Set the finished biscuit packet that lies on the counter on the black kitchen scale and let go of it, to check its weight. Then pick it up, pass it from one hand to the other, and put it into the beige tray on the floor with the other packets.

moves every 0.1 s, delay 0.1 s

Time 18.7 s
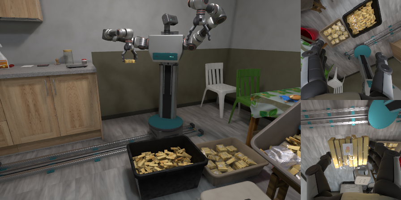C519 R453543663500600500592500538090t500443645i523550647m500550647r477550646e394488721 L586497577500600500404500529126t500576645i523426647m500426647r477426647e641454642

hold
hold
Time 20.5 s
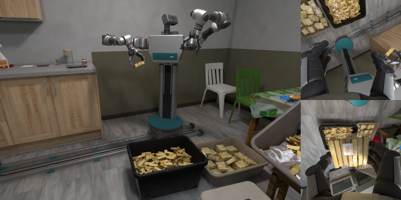C519 R476551651545588485583465543090t500443645i523550647m500550647r477550646e392501720 L575518591470593520405468507109t500564646i523437647m500437647r477437647e652465640

R521508489492500482500 L490521513509493511500t500503499
R521509489492499481500 L490522513509494511500
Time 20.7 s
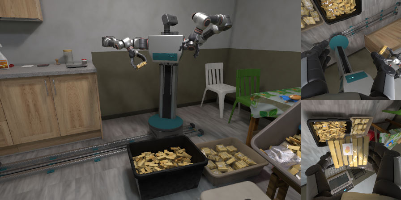C519 R480553648556581481578456545090t500443645i523550647m500550647r477550646e392505721 L572523594462589524408461500109t500563646i523436647m500436647r477436647e655469640

R521509488493499481500 L489522513509493511500e513516500
R520509488493500481500 L489522513509493511500e513515501
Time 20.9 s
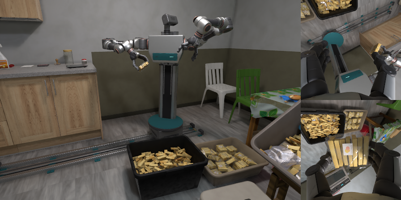C519 R486554646567571477571449548090t500443645i523550647m500550647r477550646e391511721 L570528597453584528412453493113t500566645i523435647m500435647r477435647e658473640

R521509488493500481500 L490522514509493511500
R521510489493500481500 L490522514509493511500
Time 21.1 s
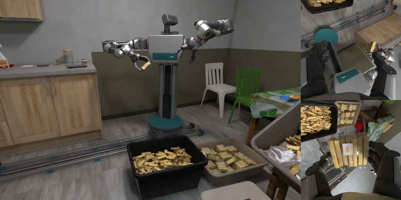C519 R490556643576560475563442551090t500443645i523550647m500550647r477550646e392516721 L567532600445578531416447485113t500566645i523435647m500435647r477435647e661476640

R521510488493500482500 L490522513509493511500e513524501
R521510488493500482500 L490522513509493511500e513530500
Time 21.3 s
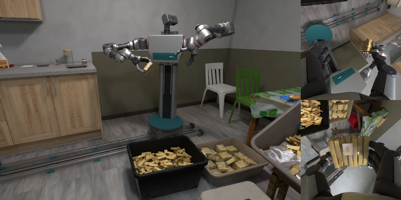C519 R495558640584548473554436554090t500443645i523550647m500550647r477550646e393524720 L564537603437571533422442477114t500566645i523435647m500435647r477435647e664481640

R522510488493500481500 L489522514509493511500
R522510488493500481500 L489522514508493511500
